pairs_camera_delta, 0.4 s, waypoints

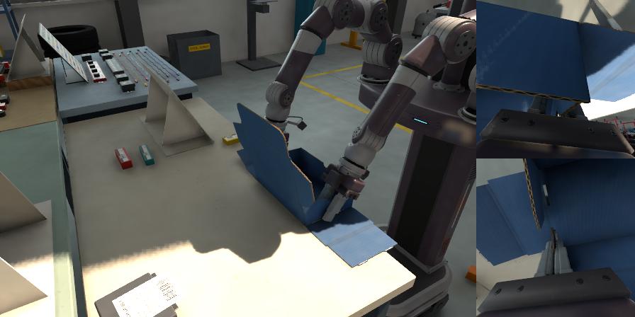R 95 18 1034, -10 89 45, 46 45 -77, 6. L 226 143 874, -44 87 24, 45 45 -77, 28. Base. Camera 1404, -3 -86 -52

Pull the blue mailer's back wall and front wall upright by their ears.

R: position x=+2 y=+1 z=+1 rotation rx=-1.0 ry=-1.0 rz=+1.7 grip=-6 | L: position x=+6 y=-1 z=+2 rotation rx=-0.2 ry=+0.3 rz=+0.4 grip=+1 | base forward=+0 left=+0 turn_left=+0.0
